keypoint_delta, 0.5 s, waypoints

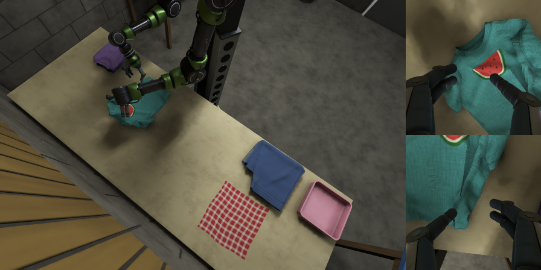R -318 1015 742, -6 99 -15, -91 0 40, 56, tips 0 -37 145, 12 36 147, -12 36 147. L -351 1018 524, -19 98 -10, -14 8 99, 56, tips 0 37 145, 12 -36 147, -12 -36 146. Base. Camera 1113, 8 93 35, 100 -8 0

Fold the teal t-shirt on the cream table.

R611532433510501511517503543t500500500i500500500m500500500 L503525462492499502580511534t500500500i500500500m500500500 B500500500
